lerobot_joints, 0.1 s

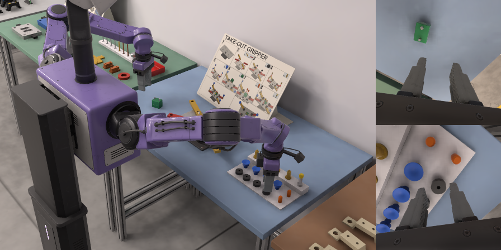R joints 161 62 -6 107 -51 -68 -99, 429 -457 901, 0 0 -100, -74 -68 0, 37. L joints 127 59 52 118 76 92 -41, 444 242 971, 1 0 -100, -91 -42 0, 40. Torso joints 746. Base. Camera -562 -1171 1938, 55 62 -56, 75 -66 1
{"right_j1.pos": 161.0, "right_j2.pos": 61.8, "right_j3.pos": -6.4, "right_j4.pos": 107.3, "right_j5.pos": -50.5, "right_j6.pos": -67.8, "right_j7.pos": -99.4, "right_grip.pos": 40, "left_j1.pos": 126.5, "left_j2.pos": 58.8, "left_j3.pos": 52.2, "left_j4.pos": 118.2, "left_j5.pos": 76.2, "left_j6.pos": 91.6, "left_j7.pos": -40.9, "left_grip.pos": 43, "t1.pos": 745.8, "forward.pos": 0.0, "left.pos": 0.0, "turn_left.pos": 0.0}

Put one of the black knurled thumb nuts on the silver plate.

{"right_j1.pos": 158.5, "right_j2.pos": 62.3, "right_j3.pos": -5.5, "right_j4.pos": 107.0, "right_j5.pos": -52.1, "right_j6.pos": -66.2, "right_j7.pos": -99.4, "right_grip.pos": 40, "left_j1.pos": 126.5, "left_j2.pos": 58.7, "left_j3.pos": 52.2, "left_j4.pos": 118.1, "left_j5.pos": 76.2, "left_j6.pos": 91.6, "left_j7.pos": -40.8, "left_grip.pos": 43, "t1.pos": 745.8, "forward.pos": 0.2, "left.pos": 0.0, "turn_left.pos": 0.0}
